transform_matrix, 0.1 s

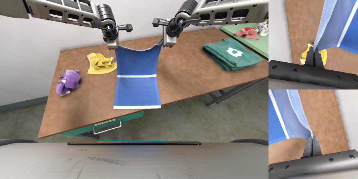R 616 -155 1034, 53 15 -84, 84 0 54, 3. L 608 103 1024, 53 0 -85, -85 1 -53, 3. Base. Head 0 58. Camera 110 0 1338, 53 0 -85, 0 -100 0
right matrix: -0.077 0.845 0.530 0.616 0.989 -0.002 0.148 -0.155 0.126 0.535 -0.835 1.034; gripper: 0.003
left matrix: -0.004 -0.846 0.533 0.608 -1.000 0.005 0.002 0.103 -0.004 -0.533 -0.846 1.024; gripper: 0.003
base: 0.000 0.000 0.000
head: -0.001 1.011

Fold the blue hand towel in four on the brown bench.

right matrix: -0.072 0.844 0.531 0.618 0.989 -0.006 0.145 -0.154 0.126 0.536 -0.835 1.034; gripper: 0.001
left matrix: -0.004 -0.845 0.535 0.609 -1.000 0.006 0.000 0.103 -0.003 -0.535 -0.845 1.023; gripper: 0.000
head: -0.002 1.010
